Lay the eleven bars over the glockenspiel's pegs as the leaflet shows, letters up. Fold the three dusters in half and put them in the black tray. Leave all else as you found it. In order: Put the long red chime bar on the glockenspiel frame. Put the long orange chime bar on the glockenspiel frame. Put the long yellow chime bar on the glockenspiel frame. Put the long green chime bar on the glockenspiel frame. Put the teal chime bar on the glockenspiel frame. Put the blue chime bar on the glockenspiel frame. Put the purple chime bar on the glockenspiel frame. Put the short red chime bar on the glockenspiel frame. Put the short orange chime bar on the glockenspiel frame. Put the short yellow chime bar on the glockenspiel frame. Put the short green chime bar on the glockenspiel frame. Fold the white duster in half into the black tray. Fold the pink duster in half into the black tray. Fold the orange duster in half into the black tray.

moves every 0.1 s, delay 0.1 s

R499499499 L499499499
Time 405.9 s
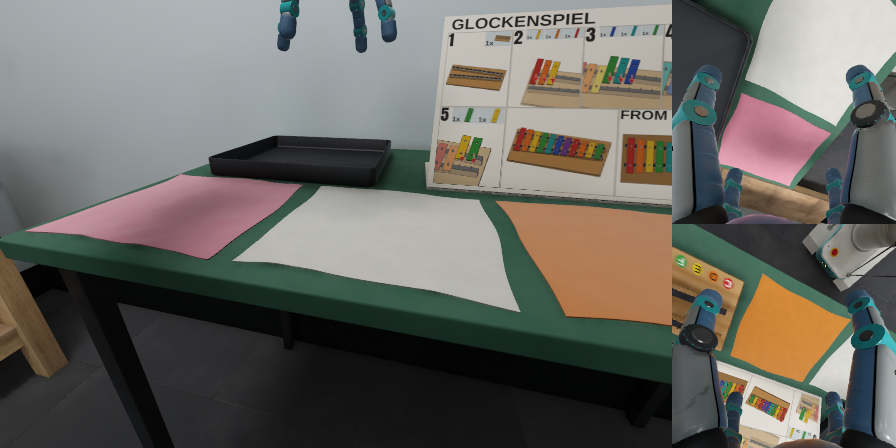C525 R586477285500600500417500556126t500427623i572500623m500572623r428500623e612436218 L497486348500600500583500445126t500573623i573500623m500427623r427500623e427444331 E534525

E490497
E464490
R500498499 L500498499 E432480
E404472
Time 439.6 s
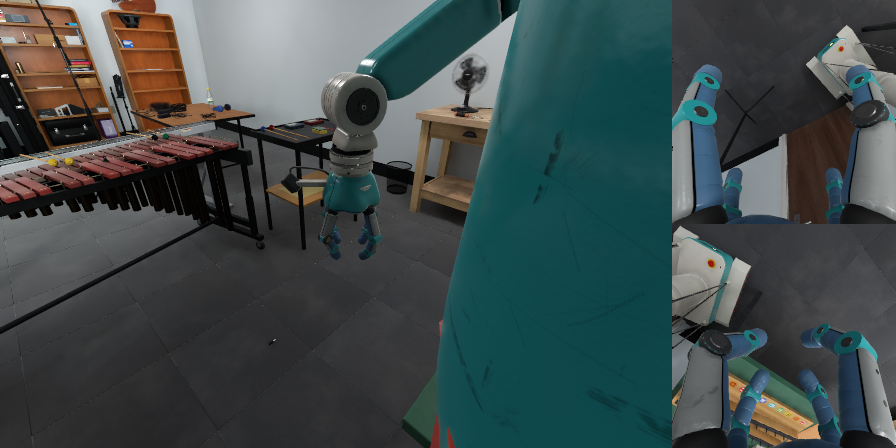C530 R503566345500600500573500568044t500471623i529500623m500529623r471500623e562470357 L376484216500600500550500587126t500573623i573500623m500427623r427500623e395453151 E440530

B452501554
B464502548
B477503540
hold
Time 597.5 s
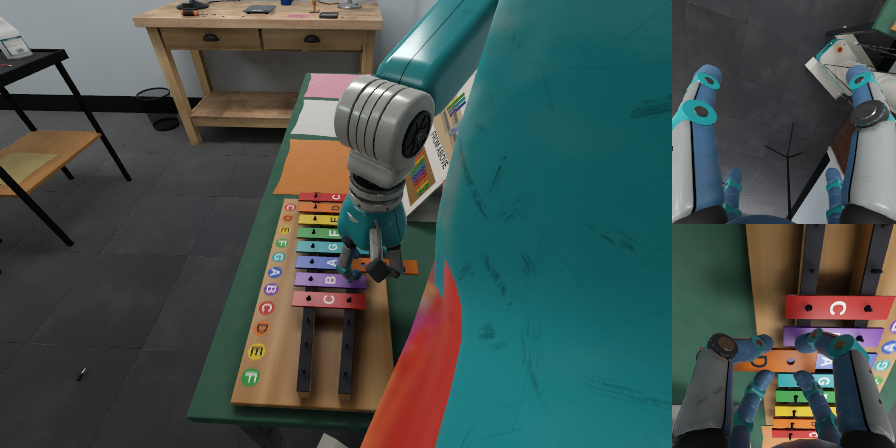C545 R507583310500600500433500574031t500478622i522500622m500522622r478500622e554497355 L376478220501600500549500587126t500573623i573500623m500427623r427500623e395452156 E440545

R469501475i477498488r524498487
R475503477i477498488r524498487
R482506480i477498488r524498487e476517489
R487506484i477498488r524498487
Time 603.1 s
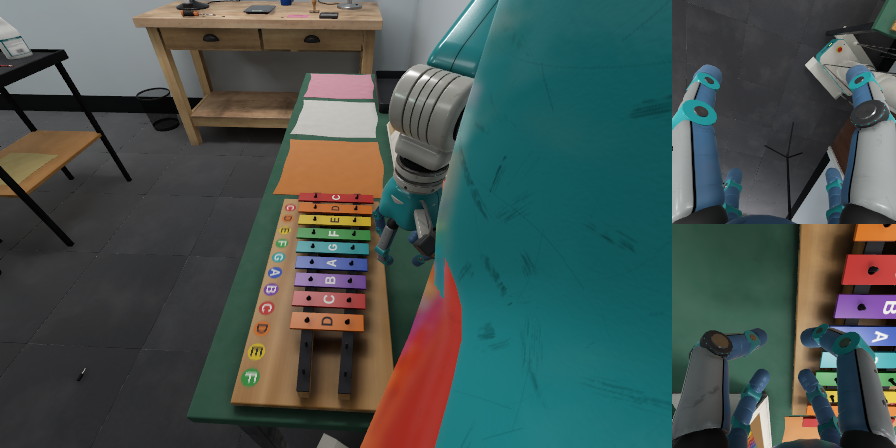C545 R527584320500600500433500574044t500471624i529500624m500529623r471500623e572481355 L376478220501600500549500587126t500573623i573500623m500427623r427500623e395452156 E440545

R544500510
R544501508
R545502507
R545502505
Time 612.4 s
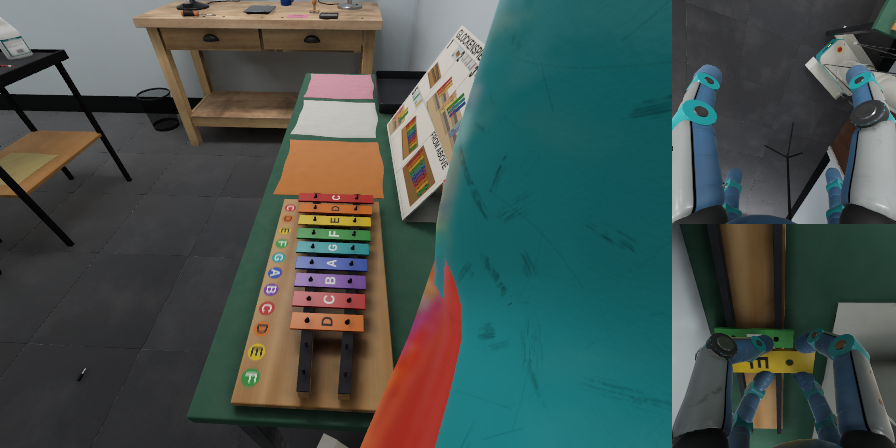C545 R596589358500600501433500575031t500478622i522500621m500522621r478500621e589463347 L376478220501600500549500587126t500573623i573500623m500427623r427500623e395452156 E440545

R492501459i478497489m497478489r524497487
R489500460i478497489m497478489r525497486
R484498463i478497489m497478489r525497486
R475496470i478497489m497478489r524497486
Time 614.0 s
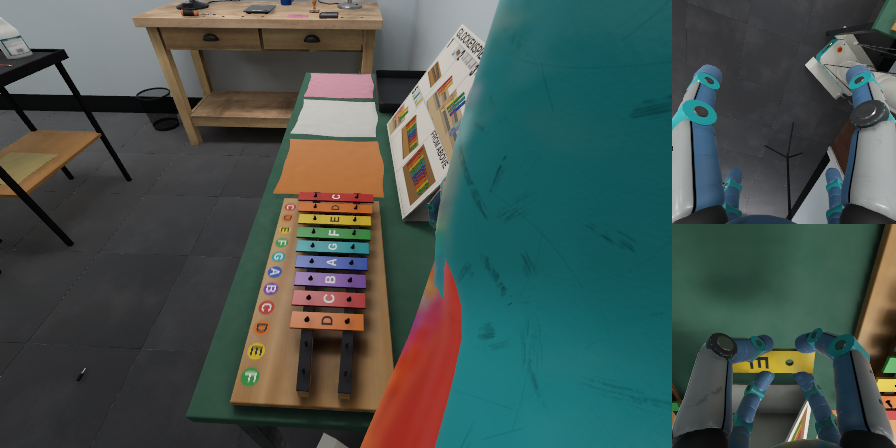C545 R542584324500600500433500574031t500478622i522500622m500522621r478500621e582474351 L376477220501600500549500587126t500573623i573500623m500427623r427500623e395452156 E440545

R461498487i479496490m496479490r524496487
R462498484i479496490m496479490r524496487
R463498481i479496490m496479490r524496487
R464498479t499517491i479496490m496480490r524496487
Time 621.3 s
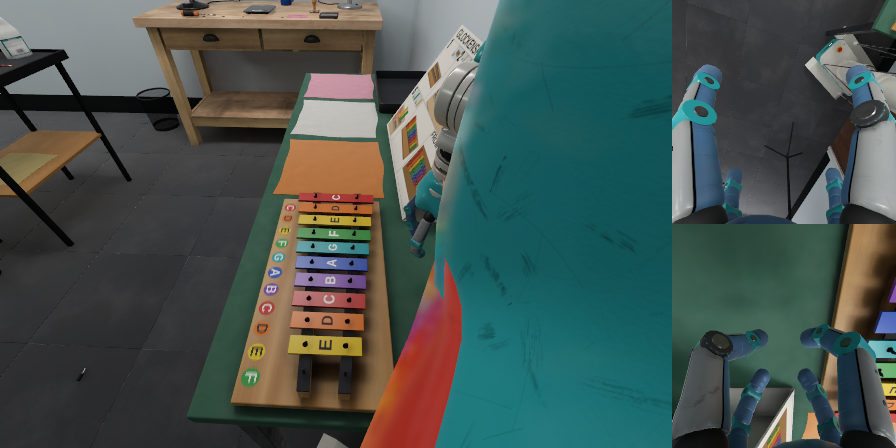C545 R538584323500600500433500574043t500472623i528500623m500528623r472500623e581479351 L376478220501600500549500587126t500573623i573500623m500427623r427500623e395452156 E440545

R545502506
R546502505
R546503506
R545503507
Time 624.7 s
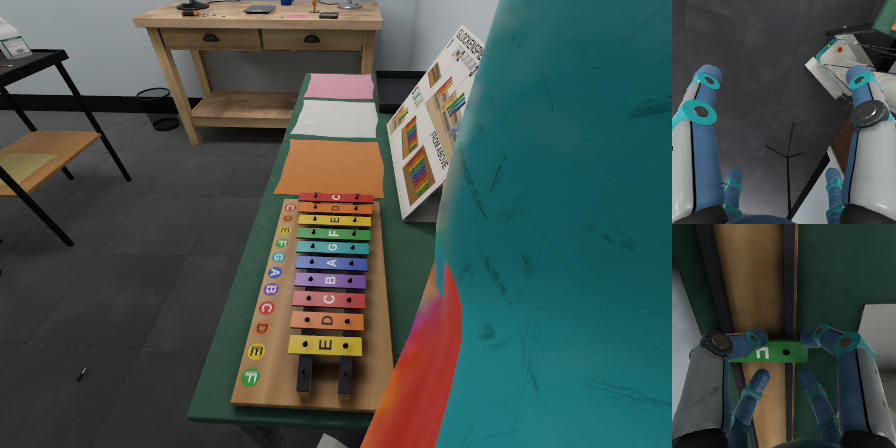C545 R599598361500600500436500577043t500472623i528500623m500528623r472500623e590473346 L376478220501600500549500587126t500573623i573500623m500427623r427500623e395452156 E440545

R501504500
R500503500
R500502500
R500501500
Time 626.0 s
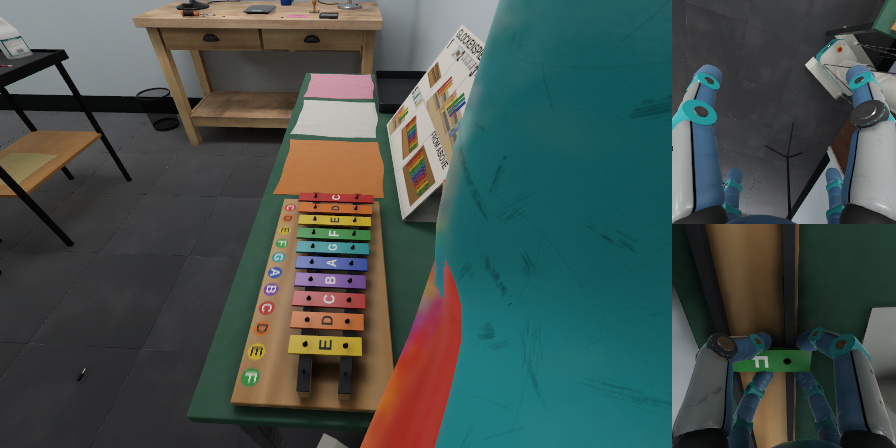C545 R599600361500600500436500577033t500476623i524500622m500523623r476500623e590476346 L376478220501600500549500587126t500573623i573500623m500427623r427500623e395452156 E440545

Rt500516492i478500489m500477488r522500488
Rt500517491i476500487m500476487r524500487
Rm500475487r525500487
hold
Rt500517491m500475486
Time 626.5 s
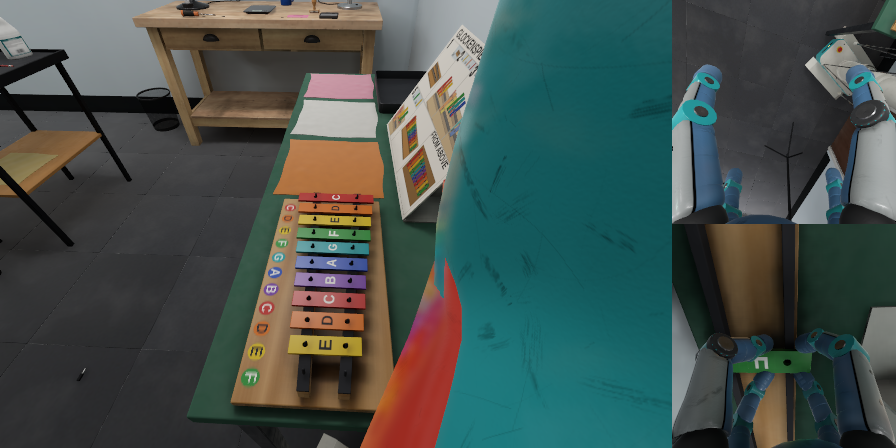C545 R599600361500600500436500577031t500478622i522500622m500522622r478500622e590476346 L376478220501600500549500587126t500573623i573500623m500427623r427500623e395452156 E440545

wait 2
R500493499
R499486498
R496481493500499500500
R494480486500497500500
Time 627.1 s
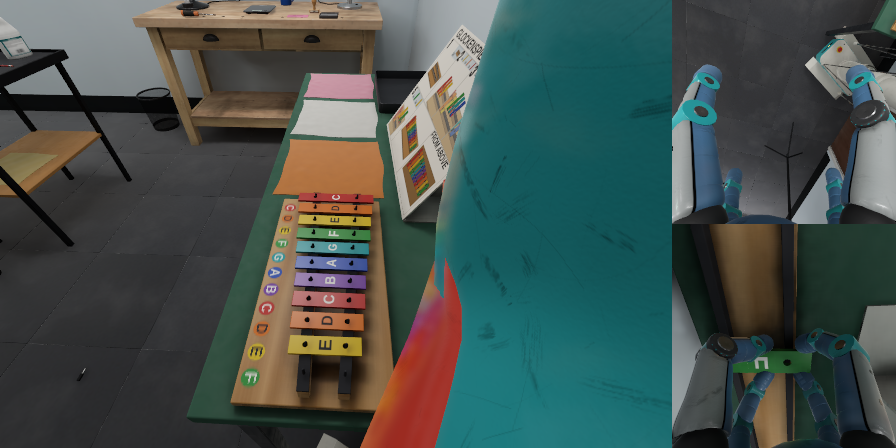C545 R599598361500600500436500577030t500478622i522500622m500522622r478500622e590473346 L376478220501600500549500587126t500573623i573500623m500427623r427500623e394452156 E440545

R492483475500497500500
R491487465500498500500
R489491460
R488493460e505494496
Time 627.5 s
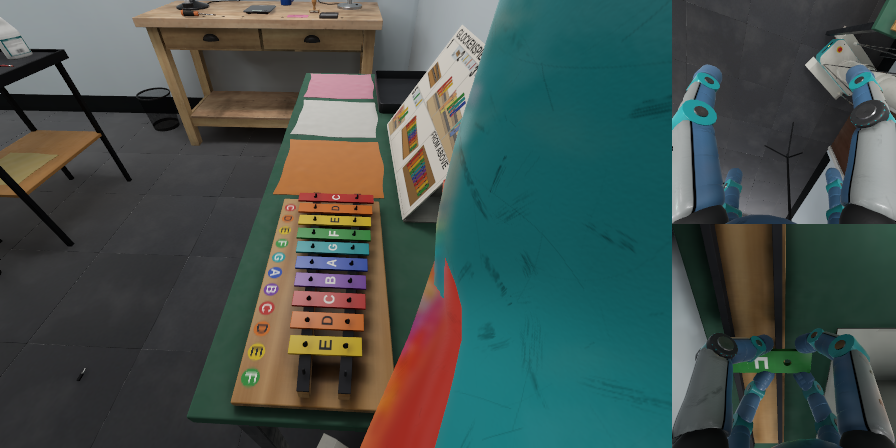C545 R596591351500600500434500575030t500478622i522500622m500522622r478500622e592464345 L376478220501600500549500587126t500573623i573500623m500427623r427500623e395452156 E440545

R482494464e498498501
R475494470e494500504
R468494476e493501505
R464494481
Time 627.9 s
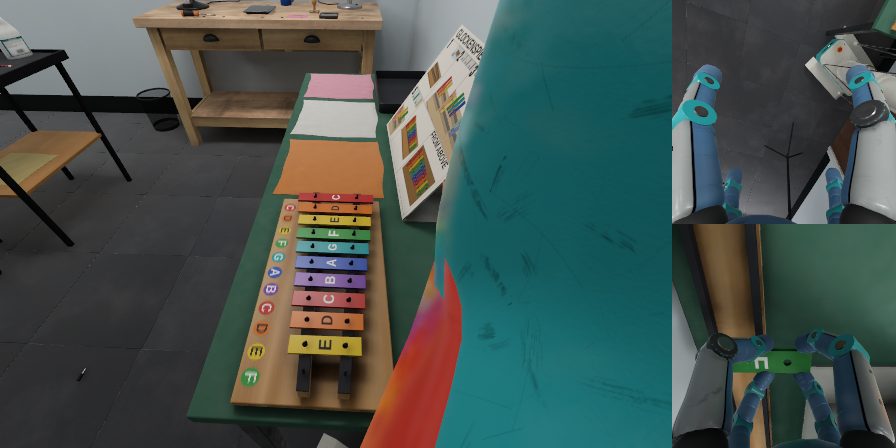C545 R586588334500600500434500575030t500478622i522500622m500522622r478500622e591463346 L376478220501600500549500587126t500573623i573500623m500427623r427500623e395452156 E440545

R462494483
R462494486
R461495489
R460496492
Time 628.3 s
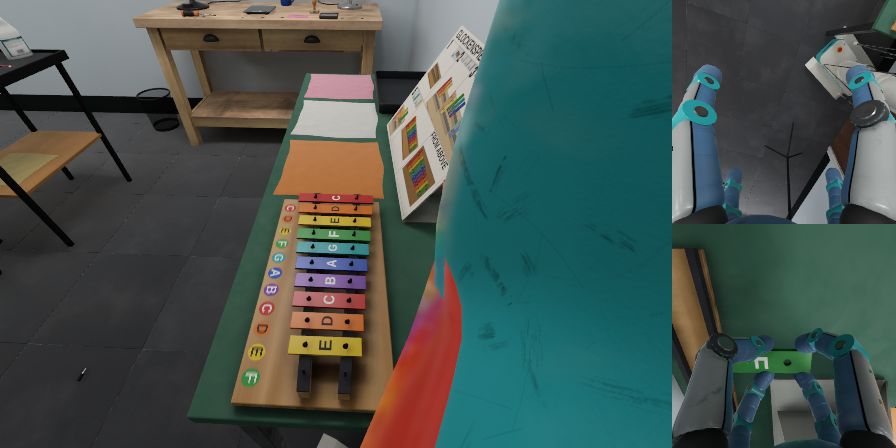C545 R571587328500600500433500575030t500478622i522500622m500522622r478500622e589465348 L376478220501600500549500587126t500573623i573500623m500427623r427500623e395452156 E440545

R459496494
R458496496
R458496496
R458496495
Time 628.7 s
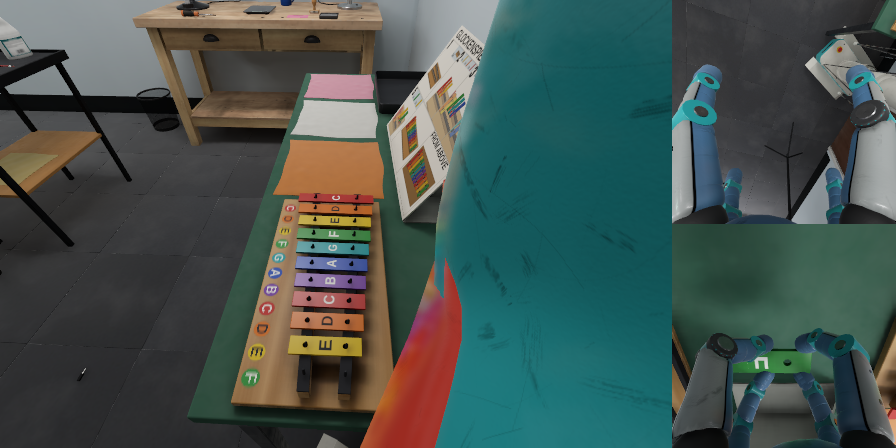C545 R553585326500600500433500575030t500478622i522500622m500522622r478500622e585470350 L376478220501600500549500587126t500573623i573500623m500427623r427500623e395452156 E440545

R459497493
R460497490
R461497485
R463498481
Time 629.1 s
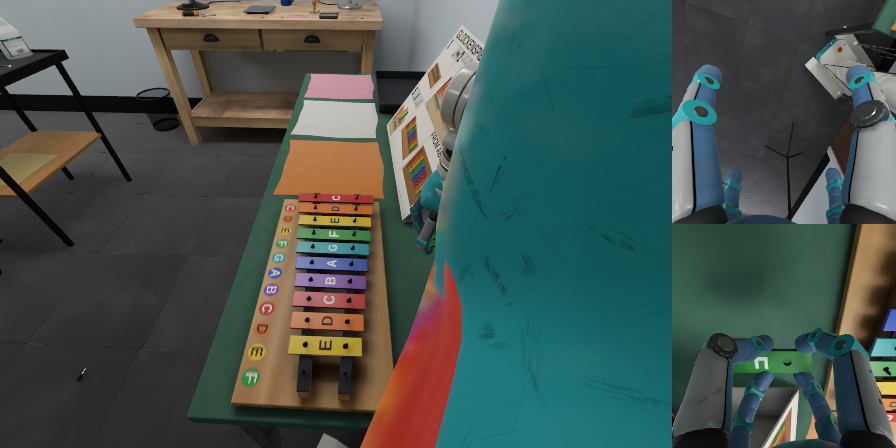C545 R533584322500600500433500575030t500478622i522500622m500522622r478500622e578484352 L376478220501600500549500587126t500573623i573500623m500427623r427500623e395452156 E440545

R465499479
R466499477e475535498
R467498474e472534497
R468498472
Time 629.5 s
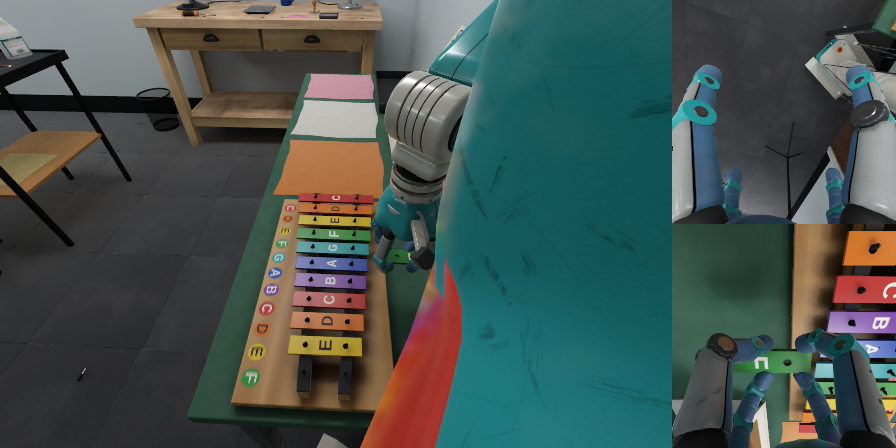C545 R519584314500600500433500574030t500478622i522500622m500522622r478500622e571495352 L376478219501600500549500587126t500573623i573500623m500427623r427500623e395452156 E440545

R470499471
R471499470
R472499469
R473499468
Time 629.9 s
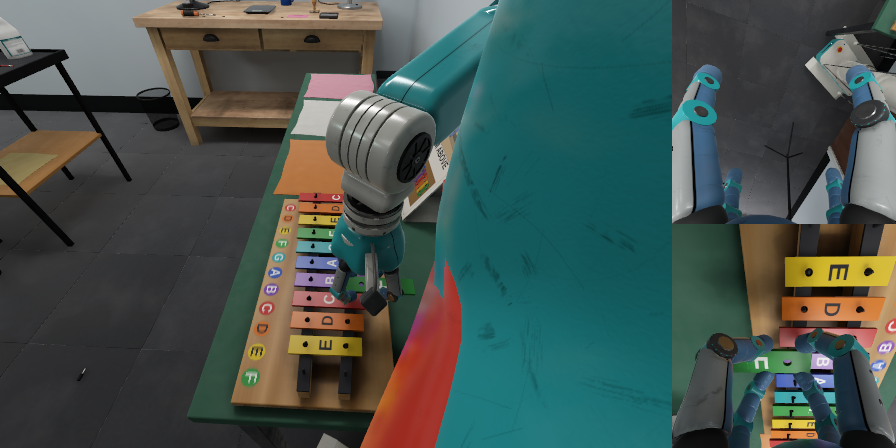C545 R504583299500600500433500575030t500478622i522500622m500522622r478500622e555513346 L376478220501600500549500587126t500573623i573500623m500427623r427500623e395452156 E440545

R474501467
R476503467i476499487r525499486e466525480
R481504471i476499487r525499486
R486505475i476499487r525499486
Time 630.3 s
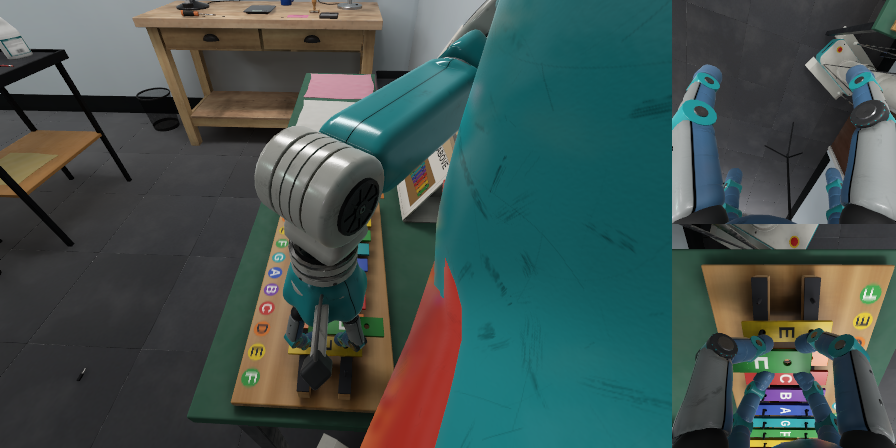C545 R494584287500600500433500575030t500478622i522500622m500522622r478500622e544522340 L376478220501600500549500587126t500573623i573500623m500427623r427500623e395452156 E440545

R491505481i476499487r525499486
R494503486500499500500i476499487r525499486
R497501493i476499487r525499486
Ri476499487r525499486
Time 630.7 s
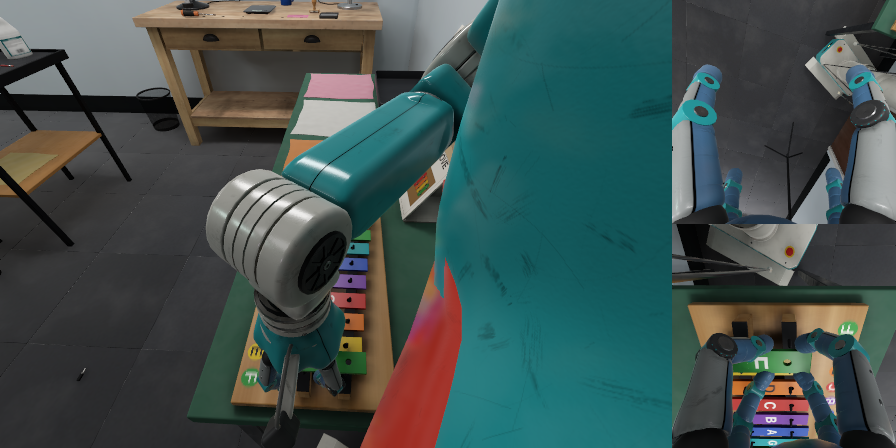C545 R489587278500600500433500574030t500478622i522500622m500522622r478500622e537528333 L376478220501600500549500587126t500573623i573500623m500427623r427500623e395452156 E440545

Ri476499487r525499486
Ri476499487r525499486
Ri476499488r525499487
R500501500i476499488r525499487
R500504500i476499487r525499486
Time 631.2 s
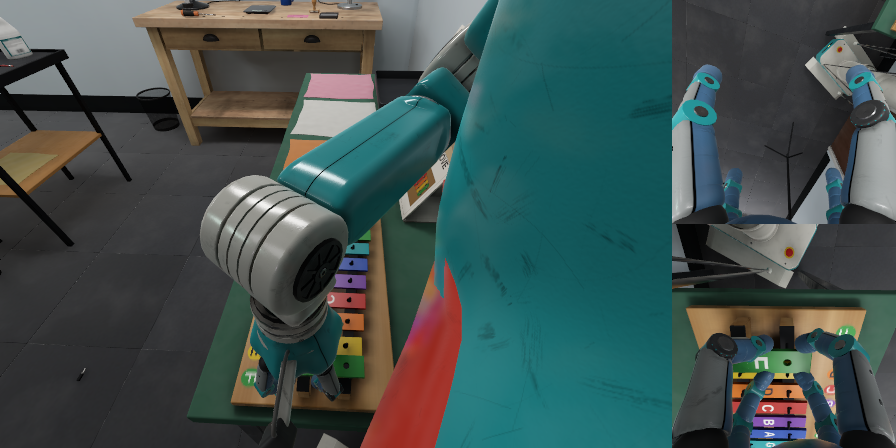C545 R489587278500600500433500574030t500478622i522500622m500522622r478500622e537528333 L376478220501600500549500587126t500573623i573500623m500427623r427500623e395452156 E440545

R500504500i476499487r525499486
R501503500i476498487r525498486
R501502499i476498488r525498487
R501502499i476498488r525498487
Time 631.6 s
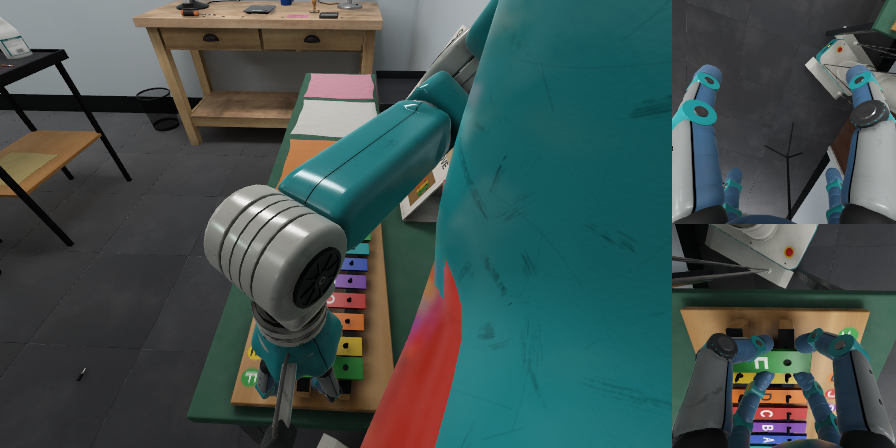C545 R489589278500600500433500574030t500478622i522500622m500522622r478500622e537528333 L376478220501600500549500587126t500573623i573500623m500427623r427500623e395452156 E440545

R500503500i476498488r525498487
R500504500i476498488r525498487
R501503500i476498487r525498486
R501501499i476498487r525498486
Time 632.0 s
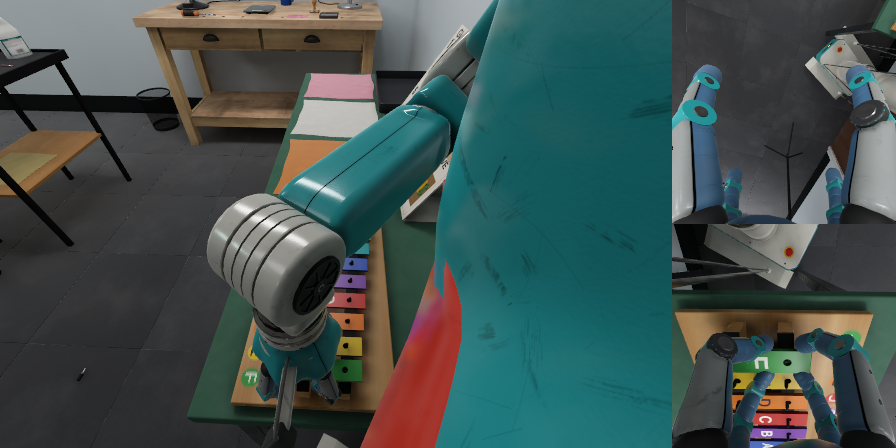C545 R489591278500600500433500574030t500478622i522500622m500522622r478500622e537529332 L376478220501600500549500587126t500573623i573500623m500427623r427500623e395452156 E440545

R501500499i476498488r525498487
Ri476498488r525498487
Ri476498488r525498487
Ri476498487r525498487
Rt500515492i479498489m501479489r521498489
Rt500507497i491499496m500491496r509499496
Rt500499500i501500500m500501500r499500500
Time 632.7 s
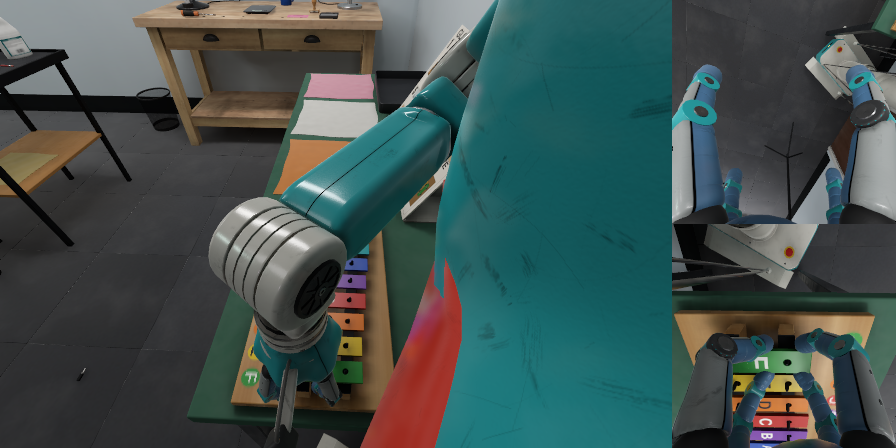C545 R489591278500600500433500574031t500478622i522500622m500522622r478500622e537529332 L376478220501600500549500587126t500573623i573500623m500427623r427500623e395452156 E440545

Rt500498500i502500500m500502500r498500500
R500498500t500497500i502500500m500502500r497500500
Rt500498500i502500500m500502500r497500500
Rm500502500
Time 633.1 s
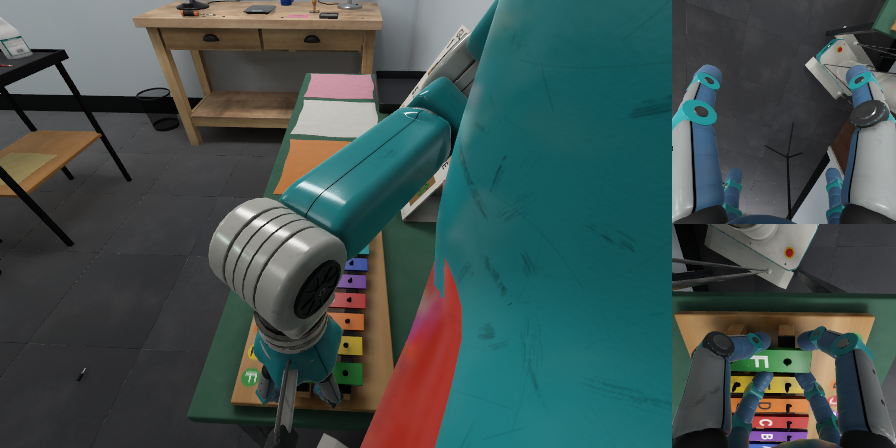C545 R489591278500600500433500574037t500474622i525500622m500524622r476500622e537529332 L376478220501600500549500587126t500573623i573500623m500427623r427500623e395452156 E440545

R501498501m500503500
R501497501t500499499r496500500
hold
R500498500
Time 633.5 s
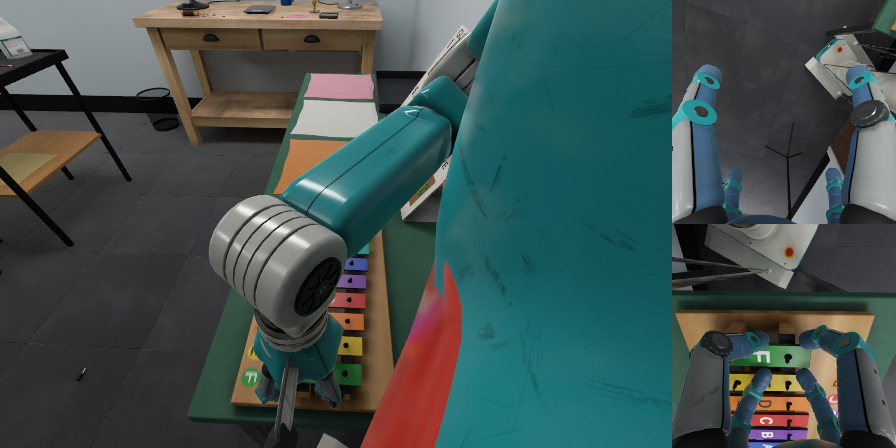C545 R489591278500600500433500574039t500473622i527500622m500526622r474500622e538529332 L376478220501600500549500587126t500573623i573500623m500427623r427500623e395452156 E440545

Rt500501500
Rr499500501
Rm500500501
Rm500499500r500500501
hold
R501494500
R501488500
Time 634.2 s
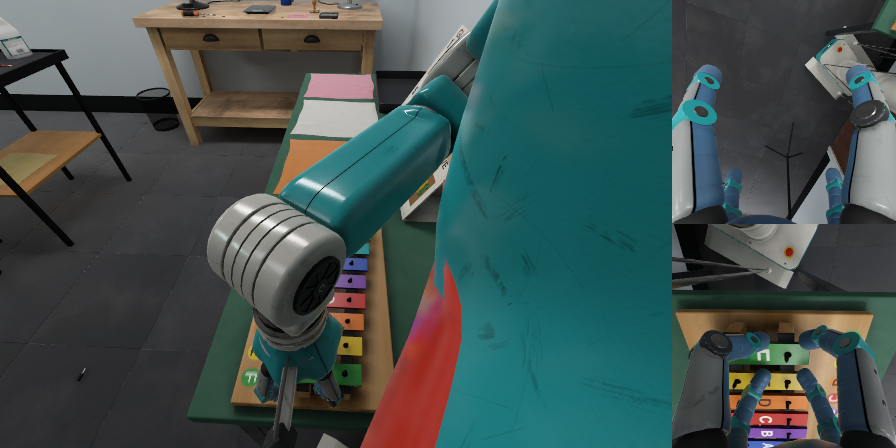C545 R489591278500600500433500574039t500474622i527500622m500526622r473500622e537529332 L376478220501600500549500587126t500573623i573500623m500427623r427500623e395452156 E440545

R500480500t500499500i501500500m500501500r499500500
R500473499501499500500t500496501i504500500m500504501r497500500
R499468501501494500500t500487501i513500501m500513501r488500501e488489510
R496465505500487500500
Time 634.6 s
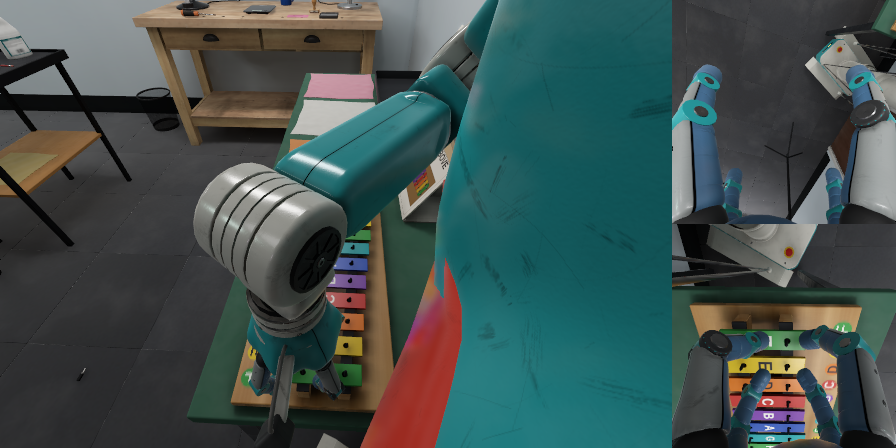C545 R489581278500600500431500573043t500472622i528500622m500528622r471500623e535526335 L376478220501600500549500587126t500573623i573500623m500427623r427500623e395452156 E440545

R492465510500484500500
R489466513500484500500m500505500
R488468515500484499500
R487470517500483499500
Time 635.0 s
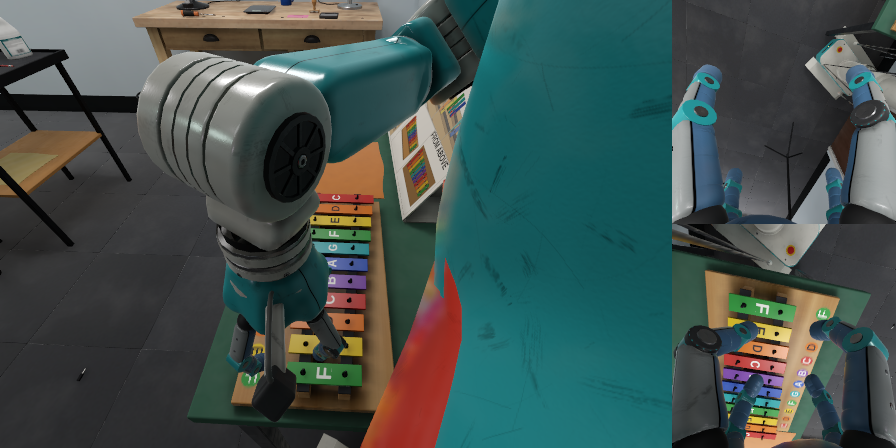C545 R486569282499600500418499558064t500461623i539500623m500538623r462500623e529520340 L376478220501600500549500587126t500573623i573500623m500427623r427500623e395452156 E440545

R487472517500483500500t500499500r499500500
R487474517500484500500
R487477517500484500500
R487478518500484499500
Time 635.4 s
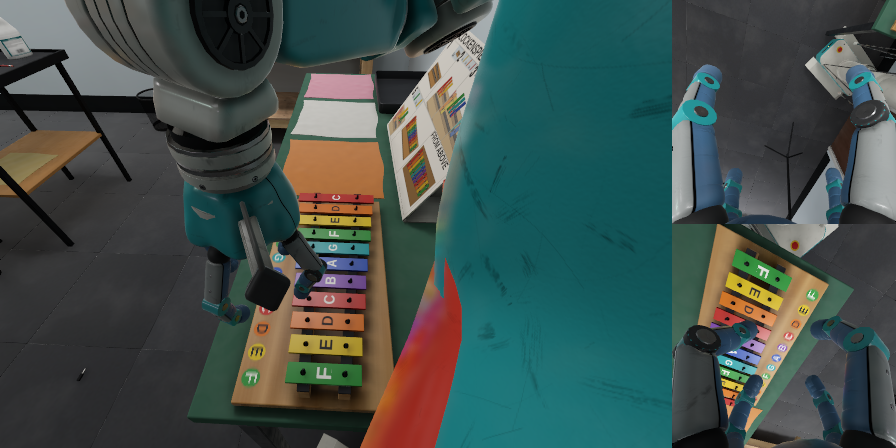C545 R480557290500600501406499535065t500461623i539500623m500539623r461500623e524509347 L376478220501600500549500587126t500573623i573500623m500427623r427500623e395452156 E440545

R487480518500484499500
R486481519500484500500
R486481519500484500500
R487481519500484500500
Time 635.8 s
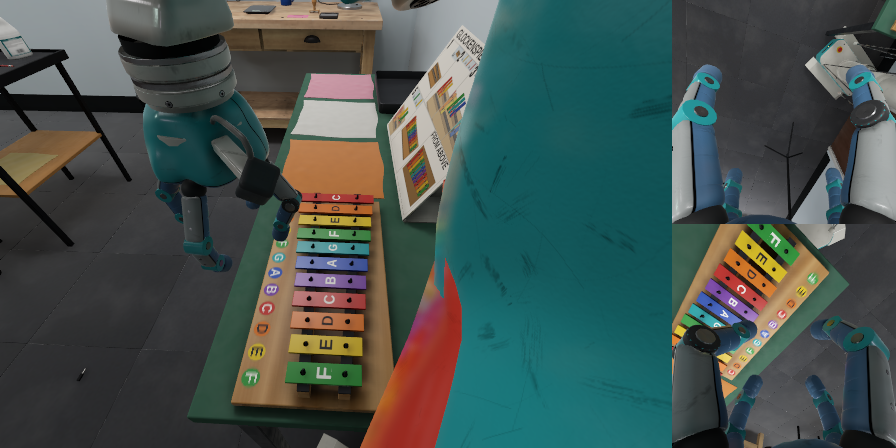C545 R473548299500600500400500508066t500460623i539500623m500539623r461500623e522497353 L376478220501600500549500587126t500573623i573500623m500427623r427500623e395452156 E440545

R486482520500484500500
R486483519500483500500
R487482518500483500500
R488482517500484500500
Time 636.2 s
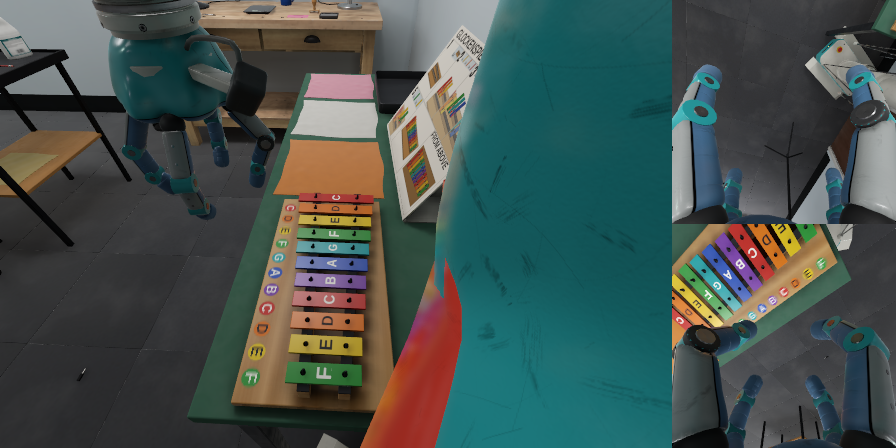C545 R467540307500600500401500483066t500460623i539500623m500539623r461500623e521489355 L376478220501600500549500587126t500573623i573500623m500427623r427500623e395452156 E440545

R489482516500484500500
R489482515500484500500
R490482514500484500500
R490482514500483500500
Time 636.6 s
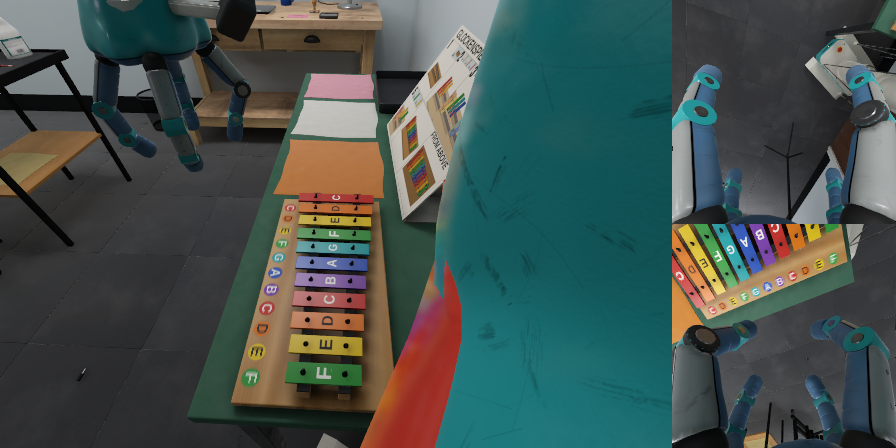C545 R462534314500600500407500463066t500460623i539500623m500539623r461500623e521484357 L376478220501600500549500587126t500573623i573500623m500427623r427500623e395452156 E440545

R491482513500483500500
R491482513500484500500
R492482512500484500500
R492482512501483500500
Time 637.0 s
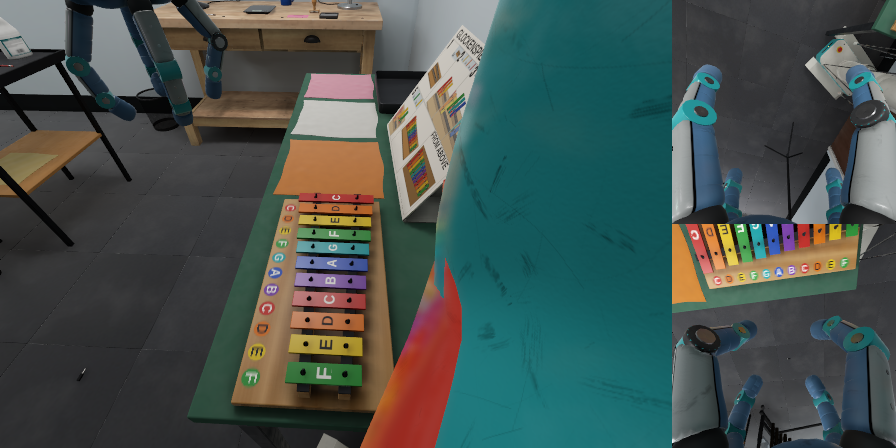C545 R457527320500600500419500441066t500460623i539500623m500539623r461500623e520479358 L376478220501600500549500587126t500573623i573500623m500427623r427500623e395452156 E440545

R492483511501484500500
R492483511500484500500
R494484509500485500500
R496486507500488500500
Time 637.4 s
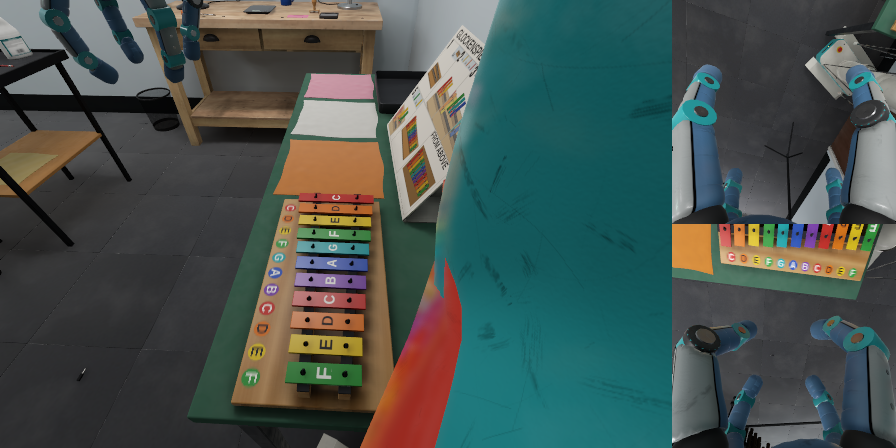C545 R453520325500600500436500423066t500460623i539500623m500539623r461500623e518475358 L376478220501600500549500587126t500573623i573500623m500427623r427500623e395452156 E440545

R497490505500491500500
R497492504500493500500
hold
hold
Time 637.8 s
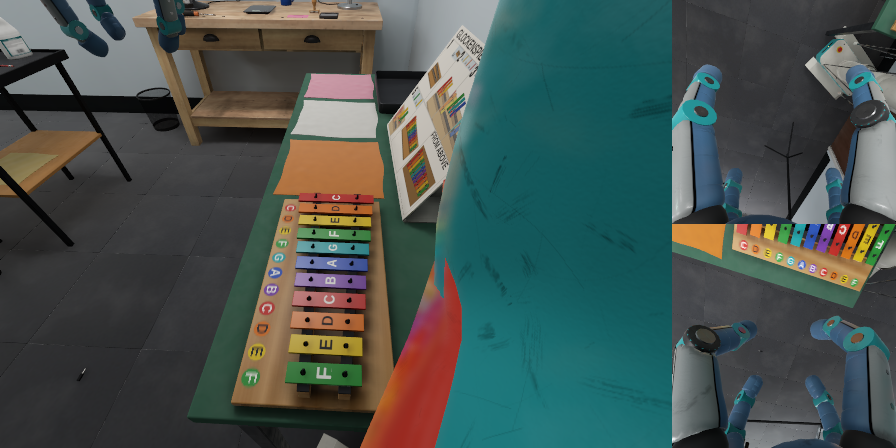C545 R452515328500600500449500414066t500460623i539500623m500539623r461500623e517472358 L376478220501600500549500587126t500573623i573500623m500427623r427500623e395452156 E440545

hold
E505502
E523506
E553514
E587522
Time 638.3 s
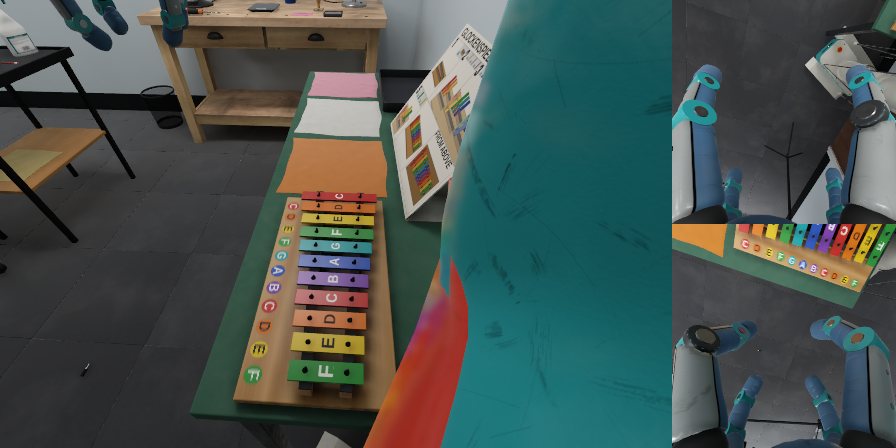C545 R454515329500600500447500415066t500460623i539500623m500539623r461500623e521472357 L376478223501600500552500586126t500573623i573500623m500427623r427500623e393452158 E442545

E616529
E635533
E641535
E633533
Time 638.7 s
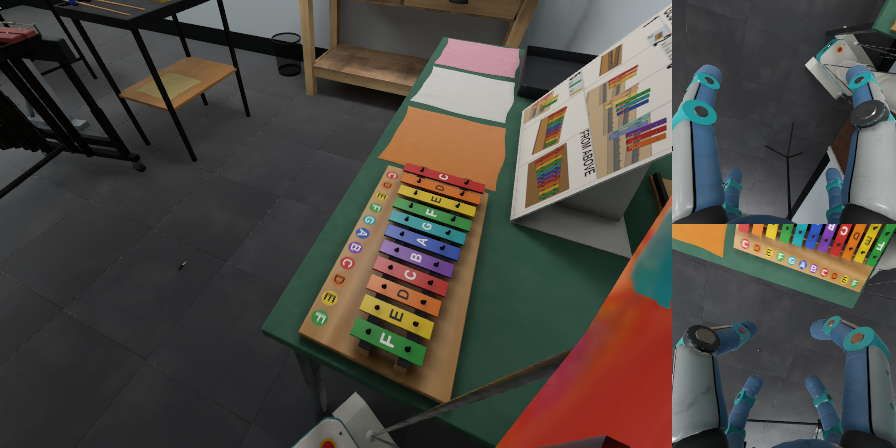C551 R501513340500600500416500445066t500460623i539500623m500539623r461500623e573470337 L385476277501600500583500556126t500573623i573500623m500427623r427500623e373449211 E467552

E611528
E579520
hold
hold
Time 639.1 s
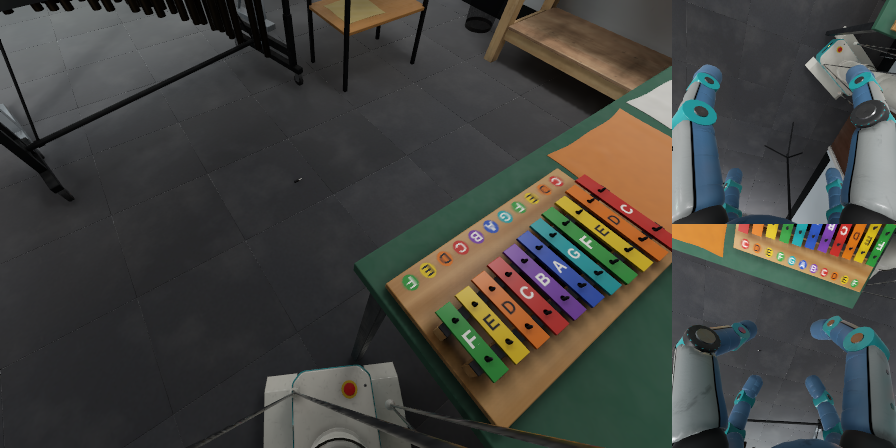C559 R555510327500600500400500494066t500460623i539500623m500539623r461500623e617467289 L423473328500600499600500508126t500573623i573500623m500427623r427500623e381447277 E496559

R500498499
hold
hold
hold
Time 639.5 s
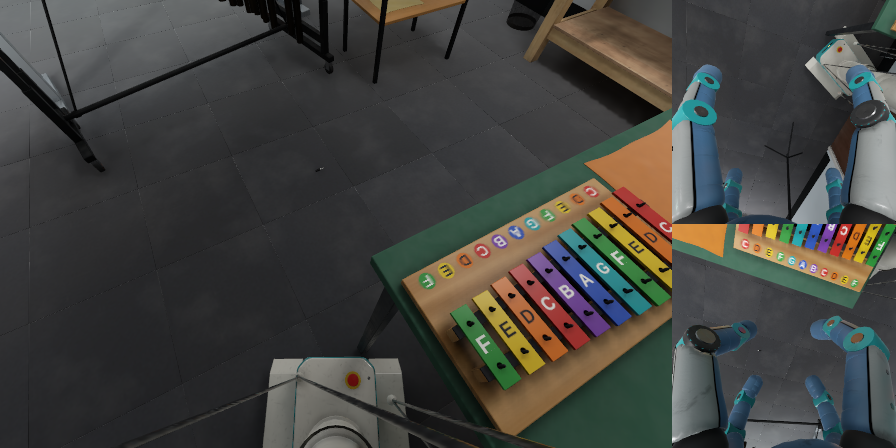C560 R561510323500600500400500500066t500460623i539500623m500539623r461500623e620467281 L430473334500600499600500501126t500573623i573500623m500427623r427500623e384447285 E500560

hold
B499500503
B495500513
B489500530
B483500547
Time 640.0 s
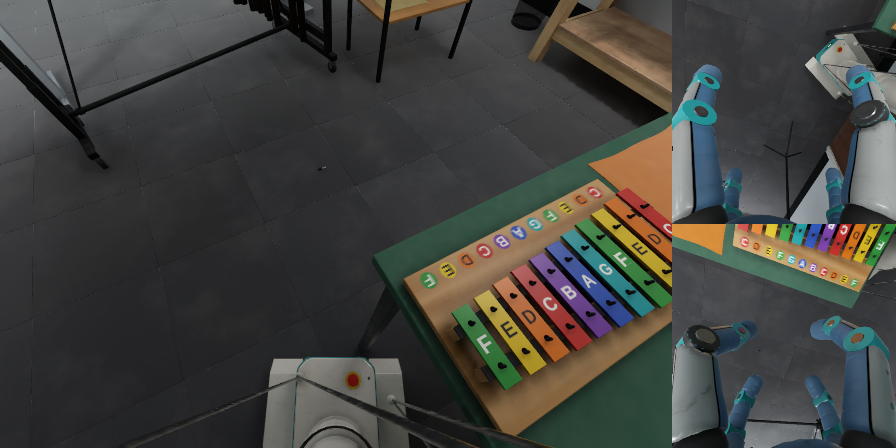C560 R561510323500600500400500500066t500460623i539500623m500539623r461500623e620467280 L430473334500600499600500501126t500573623i573500623m500427623r427500623e384446284 E500560

R498497496 L498497495 B479501560
R499498498500499500500 B477502570
L499499499 B476503576
R499500502 B477504578
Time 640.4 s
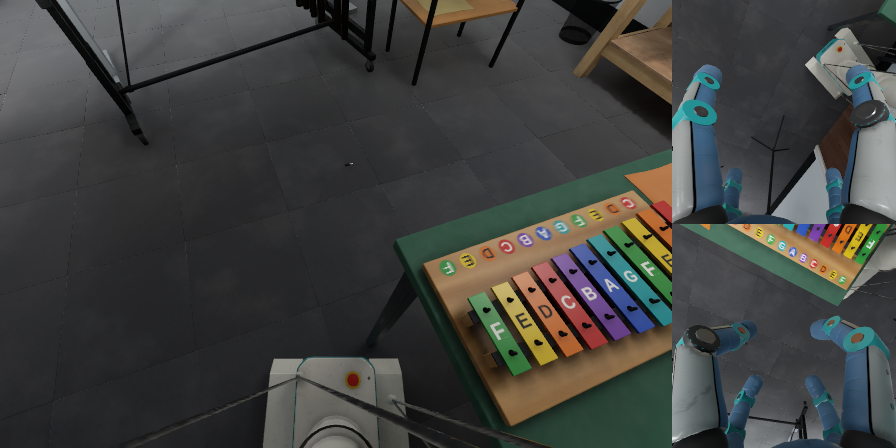C560 R561510323500600500400500500066t500460623i539500623m500539623r461500623e621467281 L429473334500600499600500501126t500573623i573500623m500427623r427500623e385447289 E500560

B481506573
B486508559
R501500501 L501500502 B492510538
R502500501
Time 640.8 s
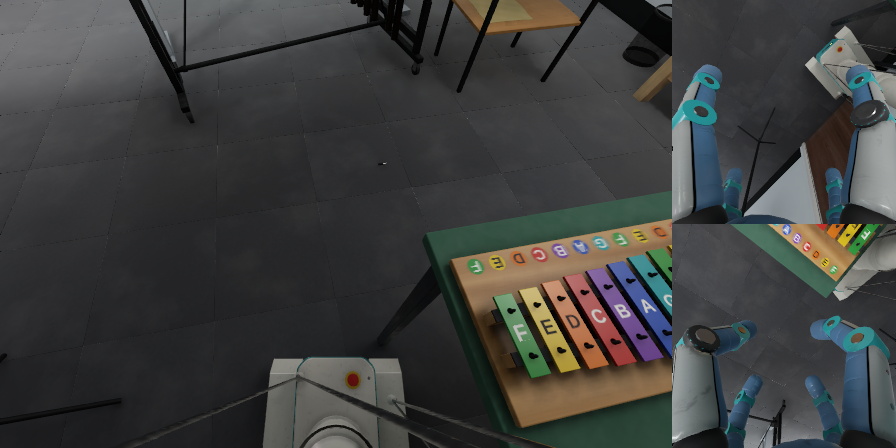C560 R561510323500600500400500499066t500460623i539500623m500539623r461500623e621467281 L429473333500600500600500501126t500573623i573500623m500427623r427500623e384447287 E500560

hold
R502498498 L502498500
hold
R500498497
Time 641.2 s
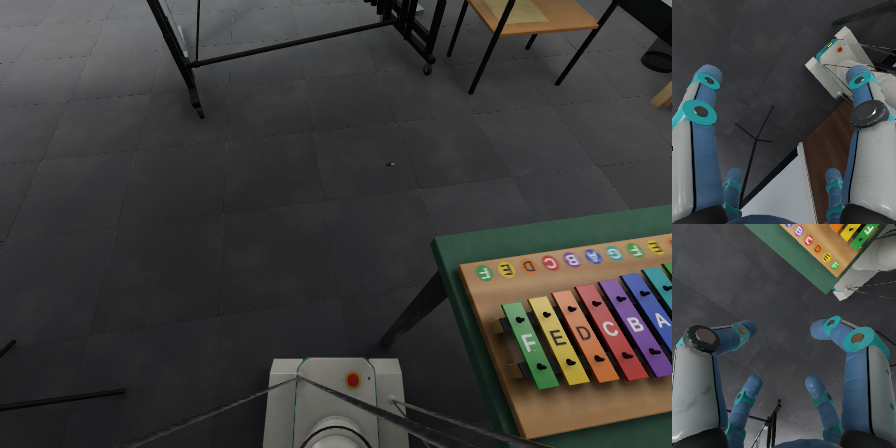C560 R561510323500600500400500499066t500460623i539500623m500539623r461500623e620467281 L430473334500600499600500501126t500573623i573500623m500427623r427500623e384447285 E500560

hold
L500500501
hold
hold
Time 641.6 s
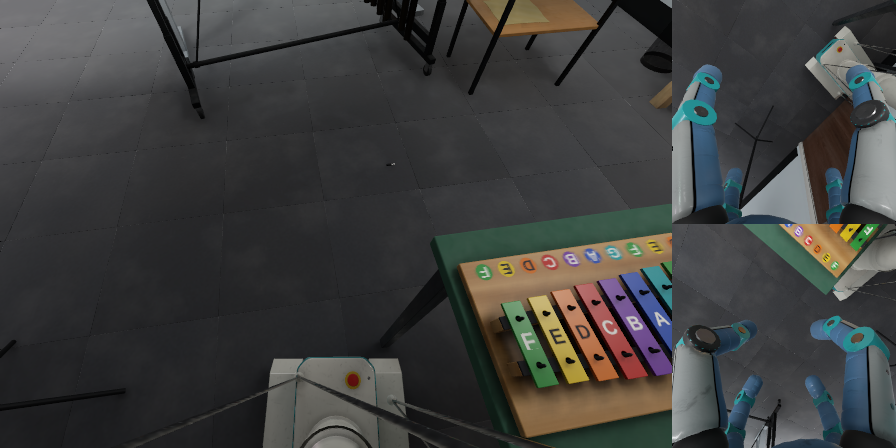C560 R561510323500600500400500499066t500460623i539500623m500539623r461500623e620467281 L430473334500600499600500501126t500573623i573500623m500427623r427500623e384446285 E500560

B500500500
B499500506
B496500521
B494500539
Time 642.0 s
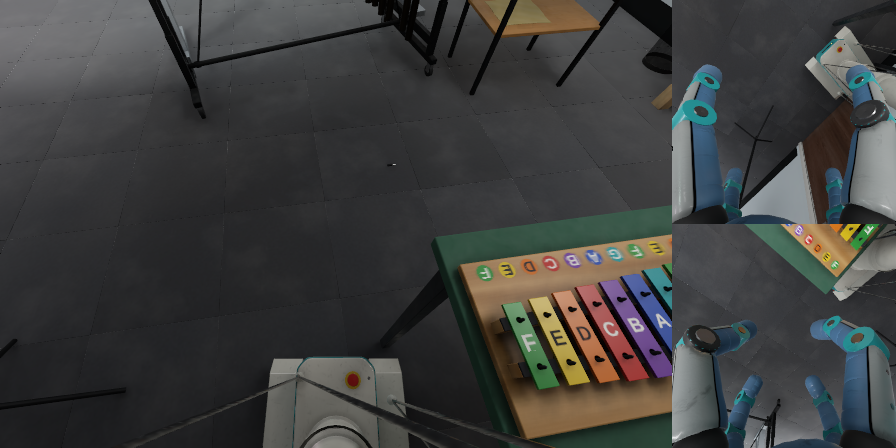C560 R561510323500600500400500499066t500460623i539500623m500539623r461500623e620467280 L430473334500600499600500501126t500573623i573500623m500427623r427500623e384446285 E500560

R498497496 L498497495 B493501554
B492503560
L499500500 B492505563
R500500502 L500500501 B492506560
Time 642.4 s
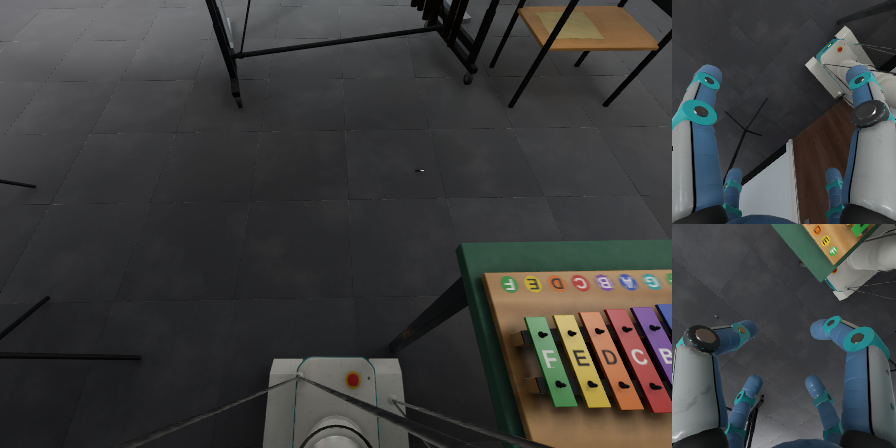C560 R561510323500600500400500499066t500460623i539500623m500539623r461500623e621467280 L429473334500600499600500501126t500573623i573500623m500427623r427500623e385447288 E500560

B494508549
B497510530
R501499499 L501498500
R502499500 L502499502
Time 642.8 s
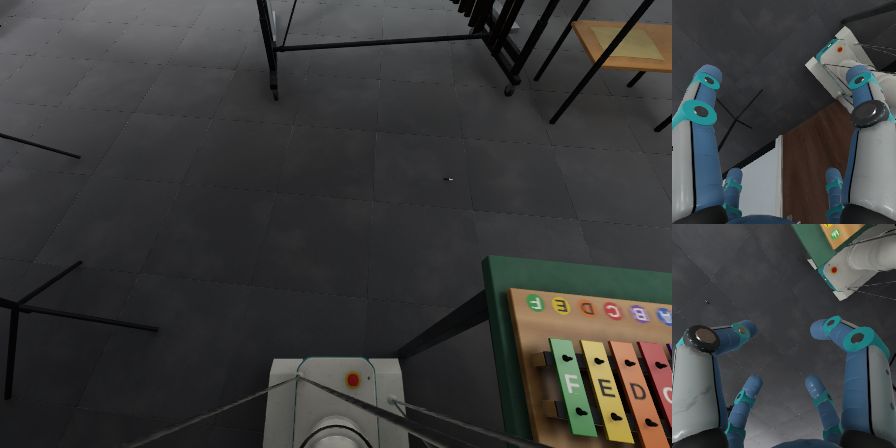C560 R561510323500600500400500499066t500460623i539500623m500539623r461500623e620467281 L429473333500600500600500501126t500573623i573500623m500427623r427500623e384447286 E500560

hold
hold
L500498497
hold
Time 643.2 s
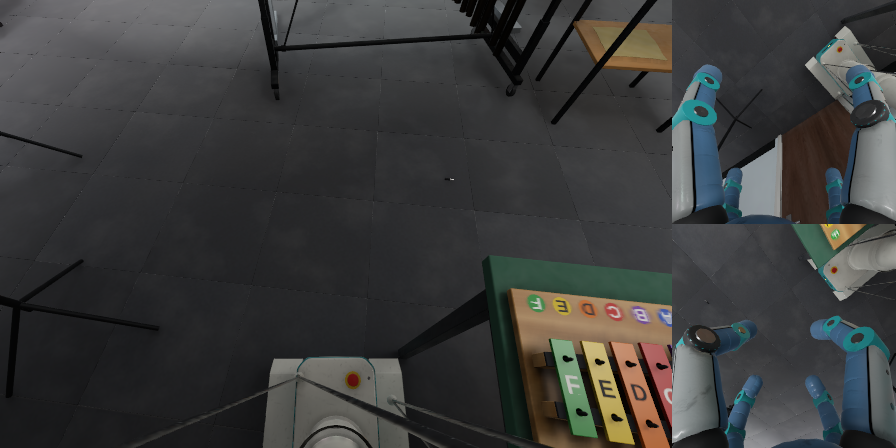C560 R561510323500600500400500499066t500460623i539500623m500539623r461500623e620467281 L429473334500600499600500501126t500573623i573500623m500427623r427500623e384447285 E500560

hold
hold
hold
hold
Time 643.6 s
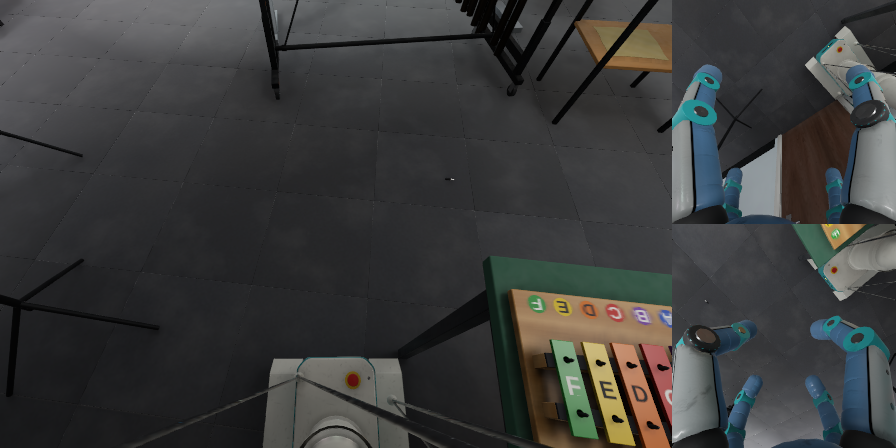C560 R561510323500600500400500499066t500460623i539500623m500539623r461500623e620467281 L430473334500600499600500501126t500573623i573500623m500427623r427500623e384447285 E500560

B503500505
B512500518
B521501533
R497500503 B525501535
